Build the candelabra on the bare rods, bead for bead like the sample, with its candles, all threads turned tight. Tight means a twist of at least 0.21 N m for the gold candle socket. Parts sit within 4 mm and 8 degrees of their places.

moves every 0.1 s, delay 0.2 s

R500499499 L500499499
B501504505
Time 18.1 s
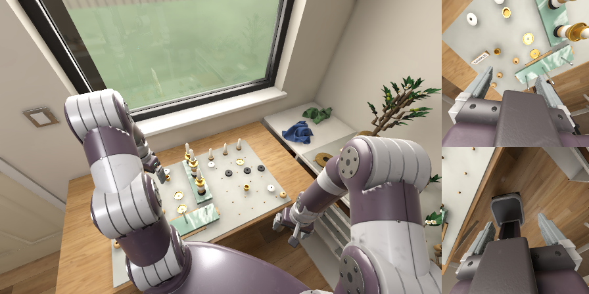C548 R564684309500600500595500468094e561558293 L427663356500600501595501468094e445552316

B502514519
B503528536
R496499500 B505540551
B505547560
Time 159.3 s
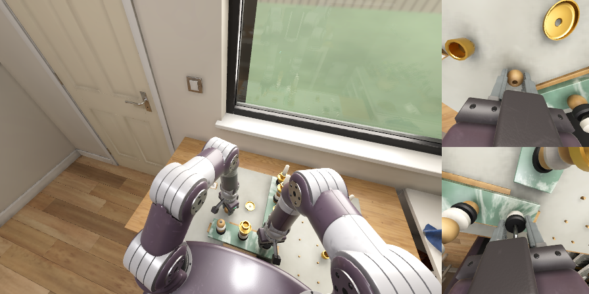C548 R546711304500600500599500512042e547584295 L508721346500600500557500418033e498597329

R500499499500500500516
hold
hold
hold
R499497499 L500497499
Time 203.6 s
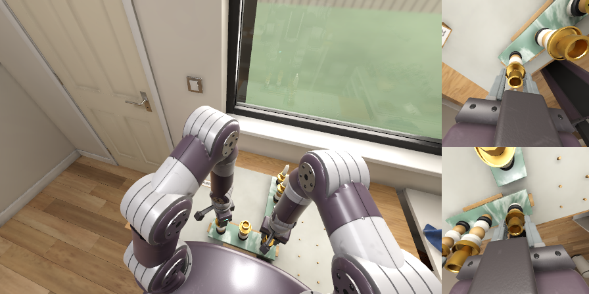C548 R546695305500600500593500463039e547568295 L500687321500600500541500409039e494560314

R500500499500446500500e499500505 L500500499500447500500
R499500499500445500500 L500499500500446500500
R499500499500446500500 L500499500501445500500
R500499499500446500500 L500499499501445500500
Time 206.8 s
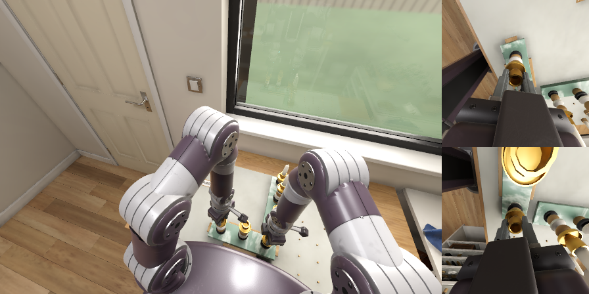C547 R546695305500600500514500599029e547568296 L500687321500600500578500563028e494560314

R500500501500554500500 L500499501500556500500
R500500501500555500500e500501494 L501499501500556500500
R500500501501555500500 L501499501500555500500
R500500501501554500500 L501499501500555500500
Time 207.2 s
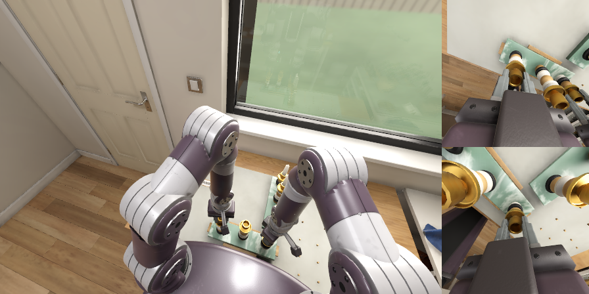C547 R547695305500600500583500556029e548568298 L500687321500600500599500484028e494560314

R501500501501554499500 L502499500500556500500
R501500501501554500500 L502499500500556500500
R501500501501554500500 L502499500500556500500
R502500500501554499500 L502499499500556499500
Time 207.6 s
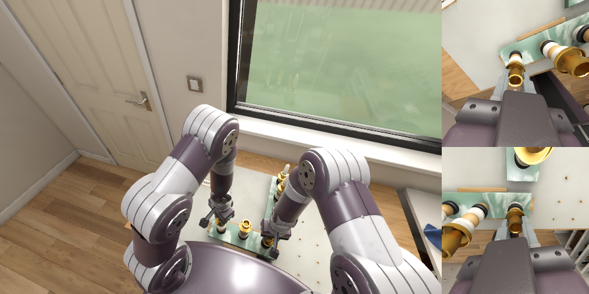C548 R547694305500600500597500476029e548567296 L500686321500600500554500416028e495560314

R502500501501554500500 L503499499500556500500
R502500501501555500500 L503499499500556500500
R502500500501555499500 L502499498500556499500
R502500500501554499500 L502499498499556500500
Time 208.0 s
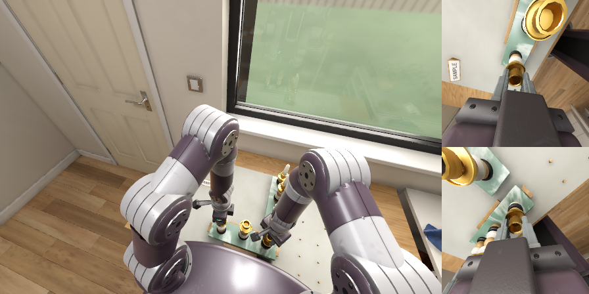C548 R547694305500600500547500412029e548567295 L500686322500600501474501403029e495560314

R503500500500554500500 L502499498499556500500
R503500500500554500500 L502499498499556500500
R502500499501554499500 L501499498499555500500
R502500499501554499500 L501499498499555500500
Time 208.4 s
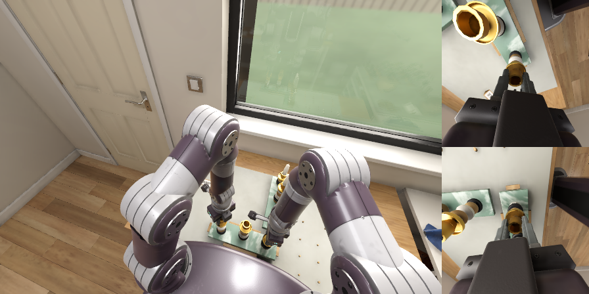C548 R546694305499600500466500406029e548567296 L500686322500600501411500455028e495560314

R502500499500551499500 L500499498499551500500
R502500499500531499500 L500499498499531500500
R502500499500510499500
L499499498500501500500
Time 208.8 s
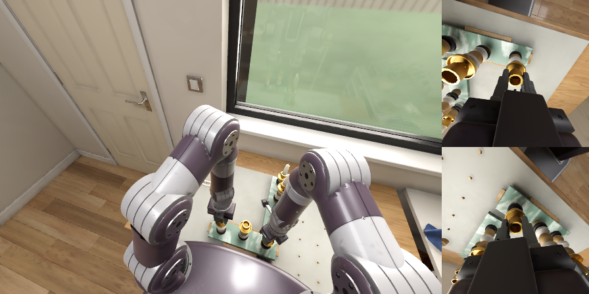C548 R546694305499600500408500460029e548567296 L500686322500600501406500535028e495560314

hold
hold
R502500499500499499510 L499499499500500500510
hold
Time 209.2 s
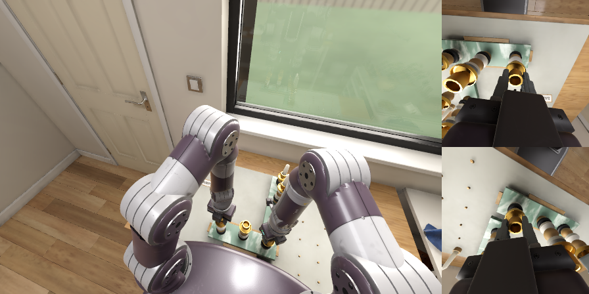C548 R546694305499600500405499470029e548567296 L500686322500600501410500544028e495560314

hold
hold
R499499499500495500500 L500500498500495500500
R499499499500476500500 L500500498500476500500
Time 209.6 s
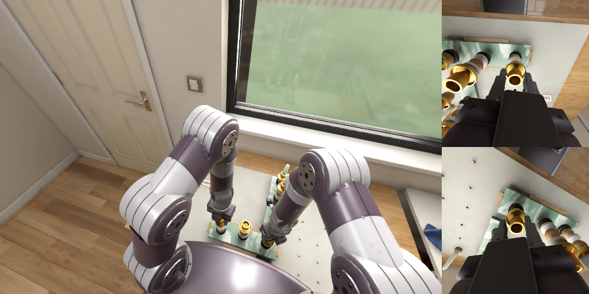C548 R546694305500600500405500470039e547567296 L500686322500600501410500544038e494560314

R500499499500456500500 L500499499500456500500
R500499499500447500500 L500499500500447500500
R500499499500445500500 L500499500500445501500
R500500499500446500500 L500499499500446501500
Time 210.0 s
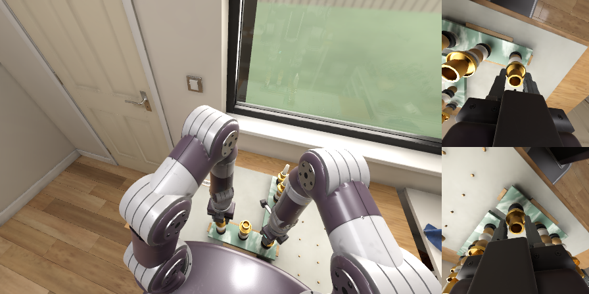C548 R546694305500600500421500438039e547567296 L500686321500600501401500510038e494560314

R500500500500446500500 L500500499501446500500
R499499500500445500500 L500500499501446500500
R499499499500446500500 L500499499500446500500
R500499499499446500500 L500499499500446500500
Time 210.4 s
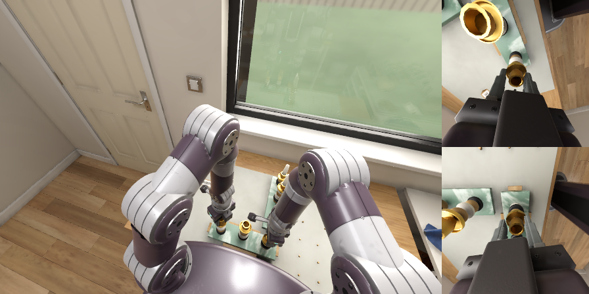C548 R546694305500600501494501400039e547567295 L500686321500600501426501433038e494560313

R500499499499446500500 L500499499500446501500
R500500499500446501500 L500500499500445501500
R500500499500446501500 L499500499501446500500
R499499498500445500500 L499499499501446500500
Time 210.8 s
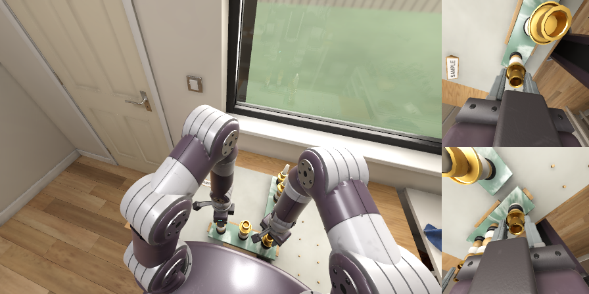C548 R546694305500600500570500429039e547567296 L500686322500600501500501400038e495560314

R499499498500446500500 L500499499500446500500
R500500500500446500500 L500500499500446500500
R500500500500446500500e499499508 L500500500501446500500
R499499499500446500500 L500499499501445500500
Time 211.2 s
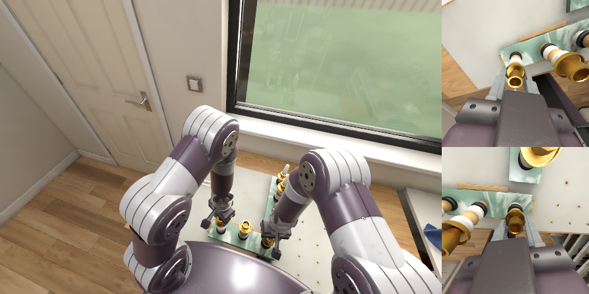C547 R546694305500600500600500504039e548567295 L500686322500600501574501433038e494560314

R499499499500445500500 L499499499500445500500
R500499499501445500500 L499499499500446500500
R500499499501446500500 L500500499501446500500
R500499499500446500500 L500500499501446500500e496501494
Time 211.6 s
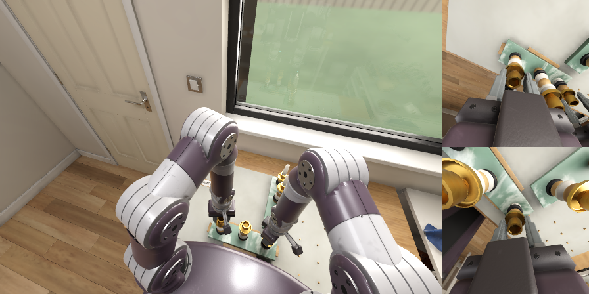C548 R546694305500600500564500577039e547568296 L500686321500600500599500511038e494560313

R499499499500446500500e500499503 L499499499501445500500e494501491
R499499499500446500500 L499499499501446500500
R500499499500446500500 L500499499501446500500
R500499500500446500500 L500499499500446500500
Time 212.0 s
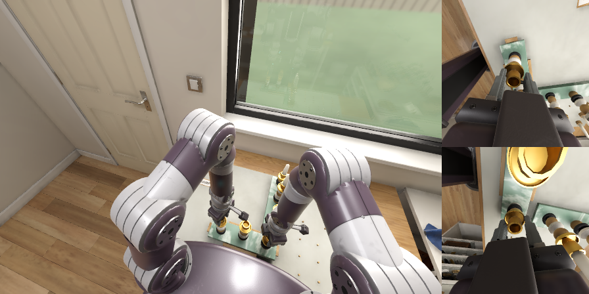C548 R546693305500600500486500599039e547567296 L500685321500600500559500581038e492560311

R500500499500446500500 L500500499500445501500
R500500499501446500500 L500500499501446501500
R500499499501450500500 L500500499501450500500
R500499498500469500500 L500499499500469500500
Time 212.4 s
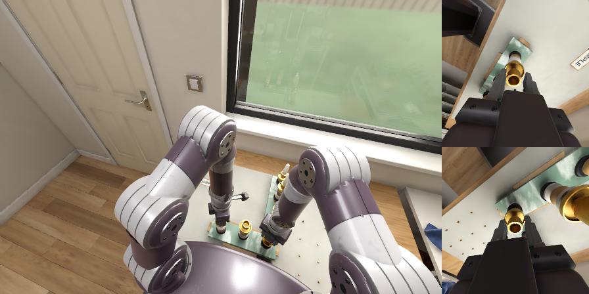C548 R546693305500600500417500556039e547566296 L500685321500600500479500598038e494559313

R499499498500490500500 L499499499500490500500
hold
R500500500500501500478 L500500499500501500478
hold
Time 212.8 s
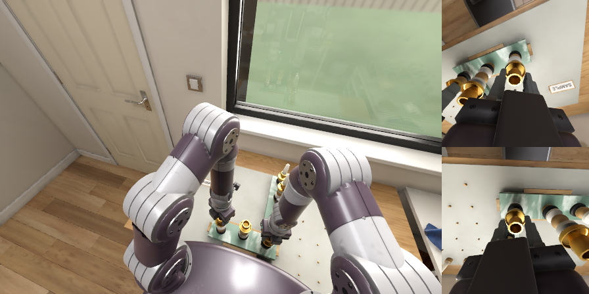C548 R547693305500600500400500510039e547566296 L500685322500600500435500576038e495559314

hold
hold
R500499499500504500500 L500499500500504500500
R500499499500524500500 L500499500500523500500
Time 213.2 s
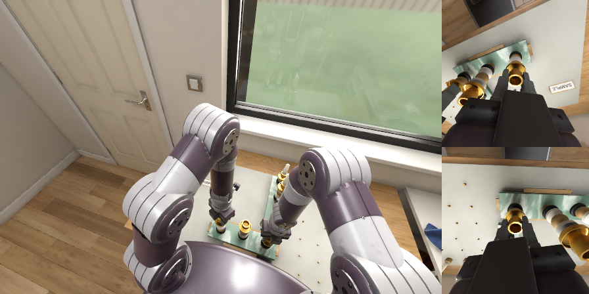C548 R546693305500600501401500510029e547567296 L500685321500600500436500577029e495559314

R500499499500544500500 L499499500500544500500
R500499499500553500500 L499499500500554500500
R500499499500554500500 L499499500500555500500
R500499499500555500500 L499499500500556500500
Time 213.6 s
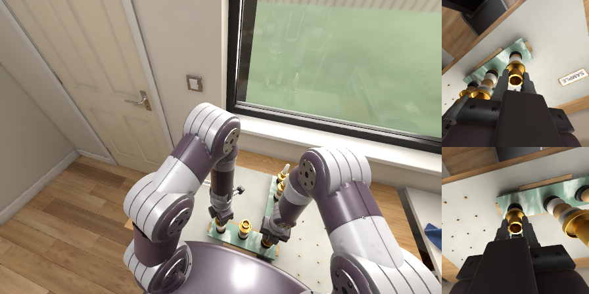C548 R546693305500600500410500544029e547566296 L500685321500600500465500594029e495559314

R500499499500555500500 L499499501500556500500
R500499499500555500500 L499499501500556500500
R500499500500554500500 L499499501500556500500
R500499500500555500500 L499499502500556500500
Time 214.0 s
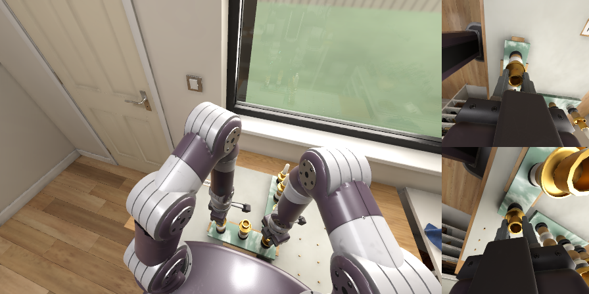C547 R546693305500600500473500596029e547567296 L500685321500600500546500589029e495559315

R500499500500554500500 L500499502500556500500
R500499500500554499500 L500499502500556500500
R500500500501555500500 L500499502500556500500
R500500500501555500500 L501499501501556500500
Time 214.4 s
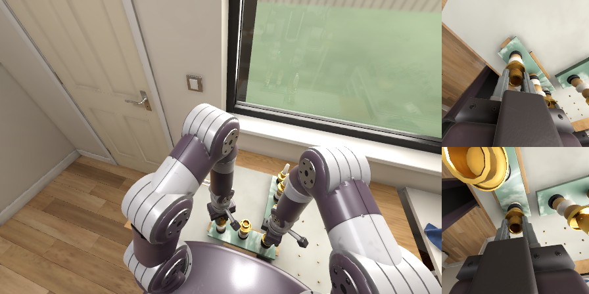C547 R546693305500600500553500585029e547566297 L500685321500600500597500526029e494559314

R500500501500554500500 L501499501501556500500
R501499501500554500500 L502499501500556500500
R501499501500554500500 L502499501500556500500
R501500501500554500500 L502499501500556500500
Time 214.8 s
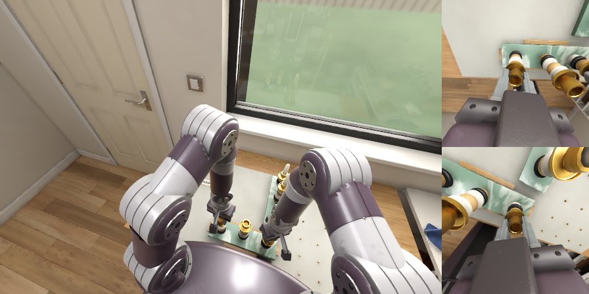C547 R547693305500600500599500517029e548567296 L500685321500600501584500445029e494559314

R501500501501554500500 L502499500500556500500
R502500500501554499500 L502499500500555500500
R502500501501554500500 L503499499500555500500
R502500500501554500500 L503499499500556500500
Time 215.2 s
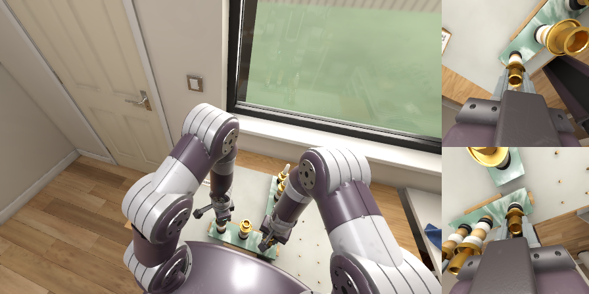C548 R547693305500600500579500438029e548567296 L500685321500600500515500401029e495559314

R503500500501554499500 L503499499500556499500
R503499500501554499500 L502499499499556499500
R503499500500554499500 L502499498499556500500
R502499499500554500500 L501499498500555500500
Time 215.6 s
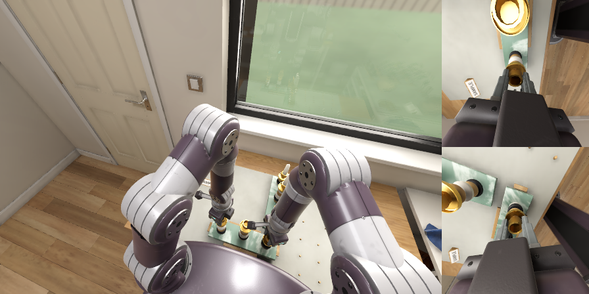C548 R546693305500600500507500400029e548567296 L500685322500600501437501422029e495559314

R502500499501554499500 L501499498500555500500
R502500499501554499500 L500499498500555500500
R502499499500550499500 L500499499499550500500
R502499499500531499500 L500499499499531500500
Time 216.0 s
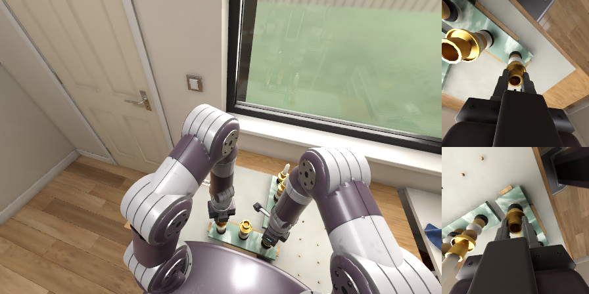C548 R546694305500600500431500428029e548567296 L500686321500600501400500496029e495559313

R501499499500511499500 L499499499500511500500
hold
hold
R501499499500499500510 L499499499500499500510
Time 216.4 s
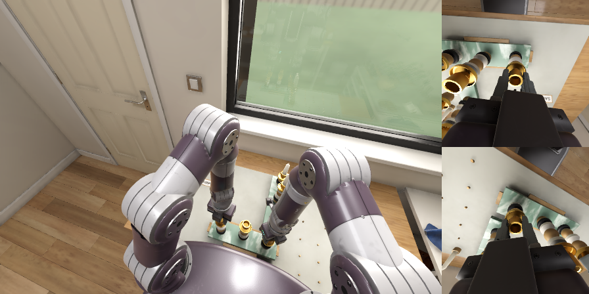C548 R546694305500600500405500470029e547567296 L500686321500600501410500544029e494559314

hold
R501499499500498499500
hold
hold
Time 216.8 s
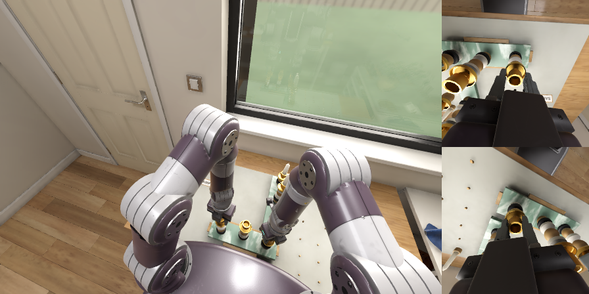C548 R546694305499600500405500470029e548567296 L500686321500600501410500544039e494559314

hold
R500500498500496500500 L500499499500495500500
R500500499500477500500 L500499499500476500500
R500499499500456500500 L500500499500456500500
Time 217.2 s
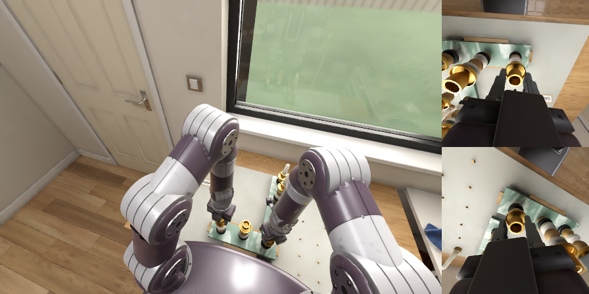C548 R546694305500600500405500469039e547567296 L500686321500600501410500544039e494559314

R499499499500446500500 L500500499500447501500
R499499499500445500500 L500499499501446501500
R500499499500446500500 L500499499501446500500
R500499499500446501500 L500499499500446500500
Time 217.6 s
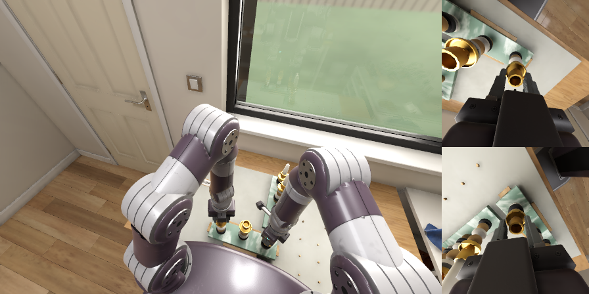C548 R546694305500600500436500423039e547567296 L500686321500600500401500489039e495559314

R500499499500445501500 L499499499500445500500
R500500500500446500500 L500500500501446500500
R499500500500446500500 L500499500501446500500
R499499499500446500500 L499499499500446500500
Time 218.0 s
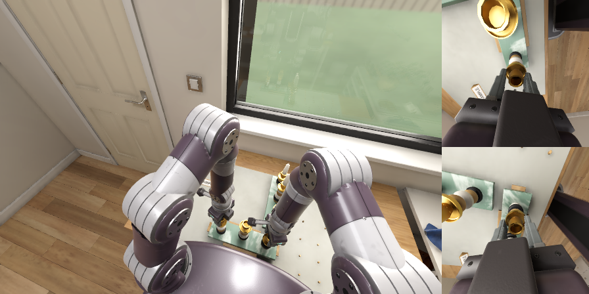C548 R547693305500600500515500401039e548567295 L500685321500600500442500419039e494559314

R500499499500446500500 L499500498500445500500
R500499499500446500500 L500500499500446500500
R500499499500446500500 L500499499500446500500
R499500499500446500500 L500499499500446500500
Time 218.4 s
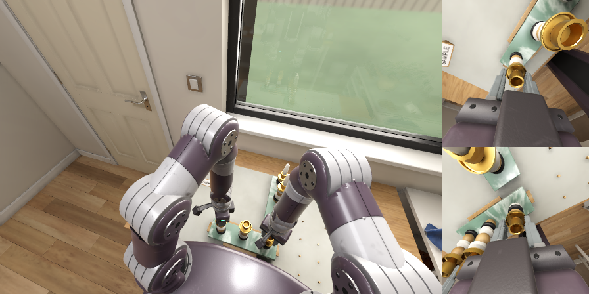C548 R546694305500600500583500444039e548567295 L500686321500600501522501402039e494559313

R499500499500446500500e499500505 L500499499500446500500
R499499499500446500500 L499500499500446500500
R500499498500445500500 L499500499500446500500
R500499499500446500500 L500499499501446500500
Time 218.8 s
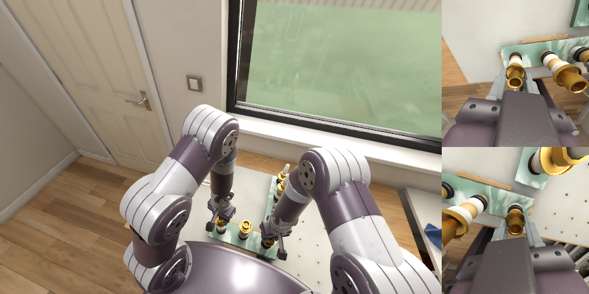C548 R546694305500600500597500524039e547567296 L500686321500600501587500450039e494559313

R500499499500446500500 L500499499501446500500
R500499499500446500500 L500499499500446500500
R500499499500446500500 L499500499500446500500e498501498
R499500499500446500500e500500500 L500500500501446500500e495502493
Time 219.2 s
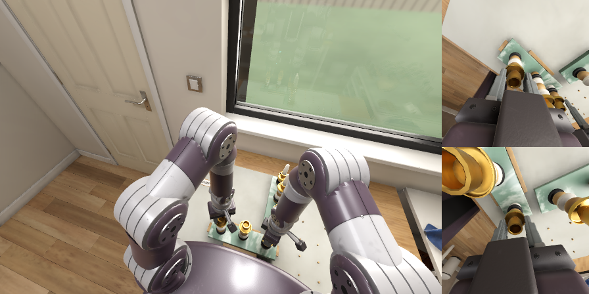C548 R546694305500600500546500589039e547567296 L500686321500600501595500532039e493560312

R499500499501446500500 L500499500501446500500
R500499499501446500500 L499499499500445500500
R500499499500446500500 L500499498500446501500
R500499500500445500500 L500500499501445501500
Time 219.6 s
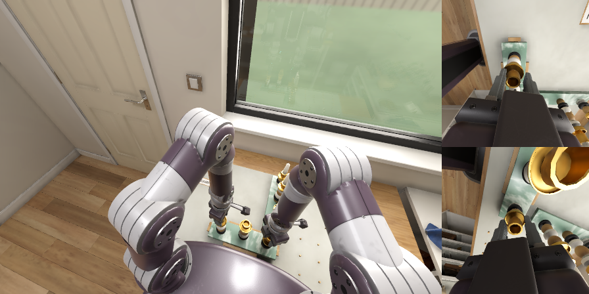C548 R546693305500600500465500594039e547566295 L500684321501600501541499591039e492559310

R500499500500446500500 L500500500501446501500
R500499499500450500500 L500500499500449500500
R499499498500470500500 L500499498500469500500
R499499498500490500500
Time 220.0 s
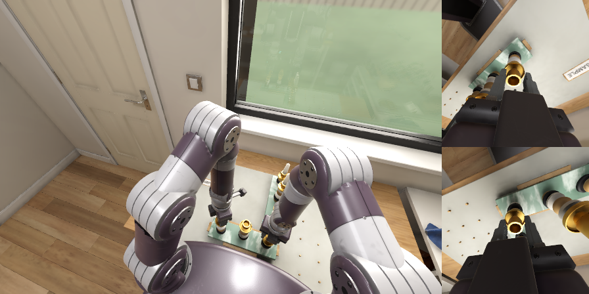C548 R546693305500600500407500537039e547566295 L500685321500600500459499591039e495558315

hold
R500500500500501501478 L500500500501501500478
hold
R500499499500500500500
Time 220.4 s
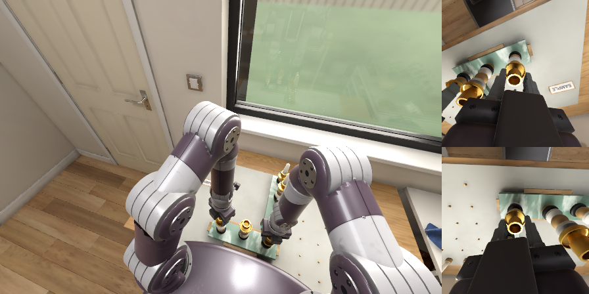C548 R547693305500600500401500510039e547566296 L500685321500600500435500576039e495558315

hold
R500499499500504500500 L500499500500504500500
R500499499500523500500 L500499500500524500500
R500499499500544499500 L500499500500544500500
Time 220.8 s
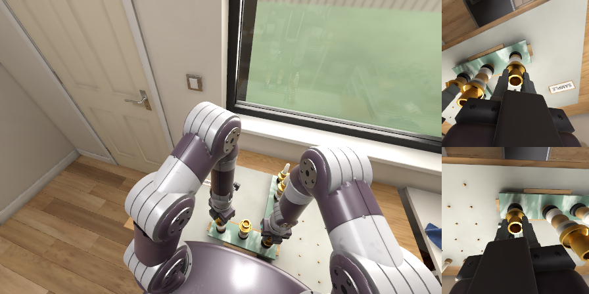C548 R546693305500600500401500510029e548566296 L500685321500600501436499576029e495558314

R500499499500553499500 L499499500500554500500
R500499499500555500500 L499499500500556500500
R500499499500555500500 L499499501500556500500
R500499500500554500500 L499499500500555500500
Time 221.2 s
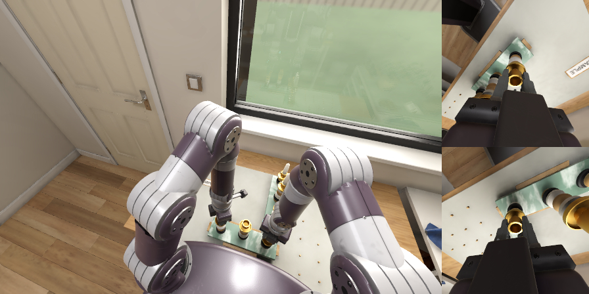C548 R546693305500600500421500561029e547566296 L500685321500600501485499599029e495558315

R500499500500554500500 L499499500500556500500
R500499500500555499500 L499499501500557500500
R500500500500554500500 L499499501500556500500
R500500500500554500500 L500499501500556500500
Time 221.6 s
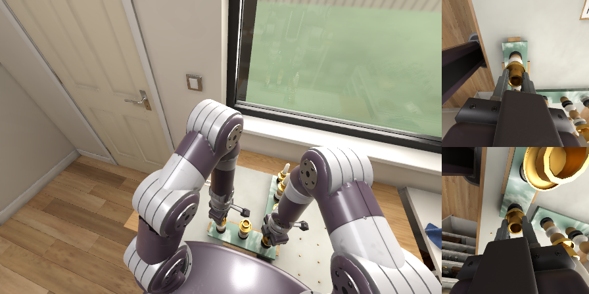C548 R546693305500600500493500600029e547566296 L500685321500600501563499577029e496558316

R500500501500554500500 L500499501500555501500
R500500501500554500500 L500499501500555500500
R500500501500554500500 L500499500500555500500
R500500501500554500500 L501499501500556500500
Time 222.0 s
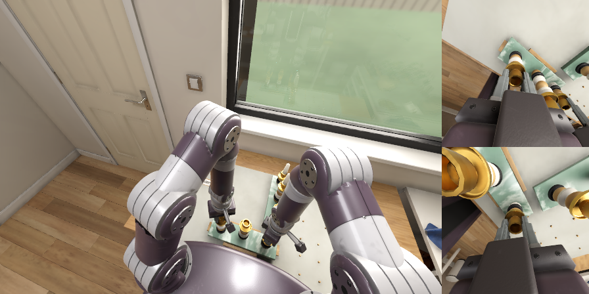C547 R547693305500600500570500572029e548566296 L500685321500600500600500505029e495558315

R501500501500554500500 L501499500500555500500
R501500501501554500500 L501499500500554500500
R501500501501554499500 L501499499501554500500
R501500501501554500500 L501499499500555500500
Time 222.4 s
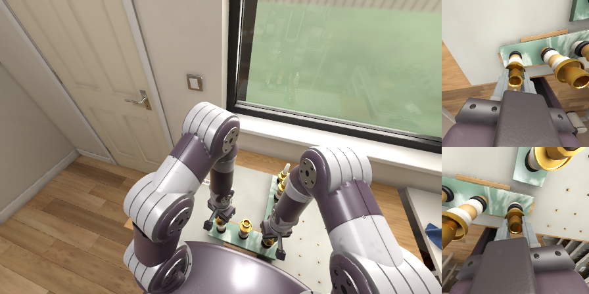C548 R547693305500600499600500496029e548566295 L500685321500600500570500428029e495558314

R502500501501554500500 L501499500500554500500
R502500500501554499500 L502499499500554500500
R502500500501554499500 L501499499500555500500
R502500500500555499500 L501499499500555500500
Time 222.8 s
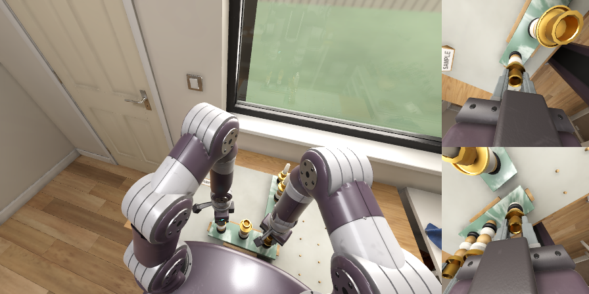C548 R546693305500600500564500423029e548566296 L500685322500600500494501400029e495559314

R502500500500555499500 L501499498500554500500
R502500499500554499500 L501499498500554500500
R502500499500553499500 L501499498499554500500
R502500499500553499500 L501499498499554500500
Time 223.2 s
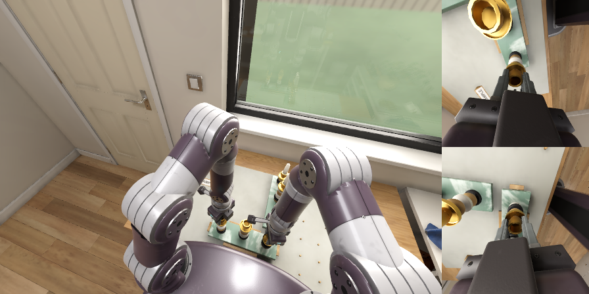C548 R546693305500600500486500401029e548566296 L500685322500600501421501438029e494559313

R502500499500554499500 L500499498500554500500
R502500498500550499500 L500499498500550500500
R502500498500531499500 L500499498499531500500
R502499498500510499500 L500499498499510500500
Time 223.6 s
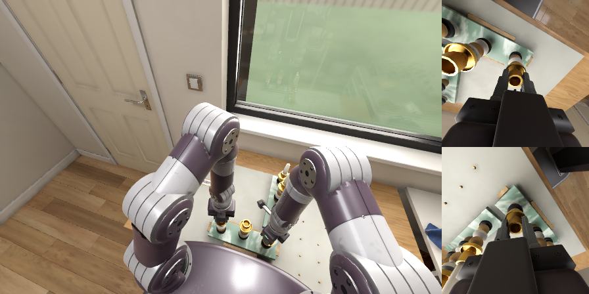C548 R546693305499600500417499444029e548566296 L500685322500600501401500517029e495559313

L499499498500501500500
hold
hold
R502499498500499499510 L499499498500500500510
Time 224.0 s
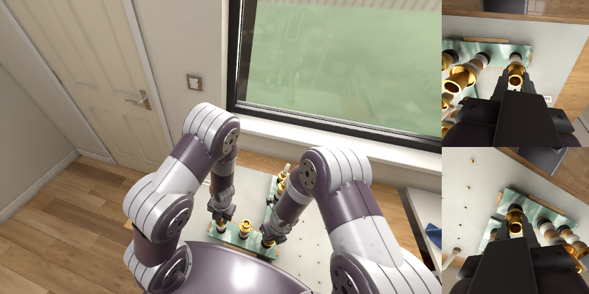C548 R546693305499600500405499469029e548566295 L500685321500600501410500544029e495559314

hold
hold
R500500499
R500500499500496500500 L500500500500496500500
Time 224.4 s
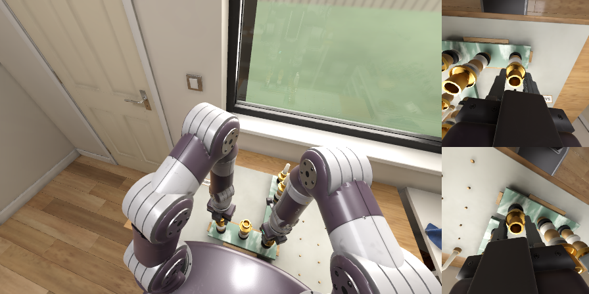C548 R546693305500600500405500469039e548566296 L500685321500600501410500544039e494559314

R499499500500477500500 L500500499500477500500
R499499500500456500500 L500499499501457500500
R500500499500447500500 L500499499501449501500
R500500498500445500500 L500499499500448500500
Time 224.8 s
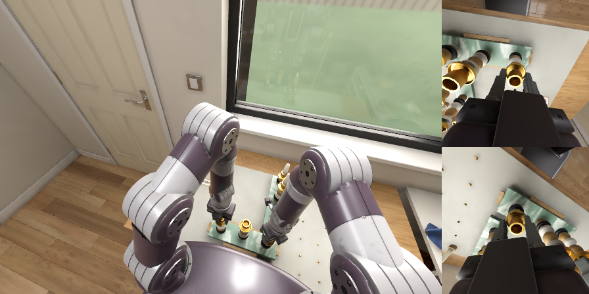C548 R546693305500600500411500455039e547566296 L500685321500600500405500530039e494559314

R500499499500445501500 L500499499500448500500
R499499500500446501500 L500499499500448500500
R500499499500446500500 L500500499501448500500
R500499499500447500500 L500500499501448501500
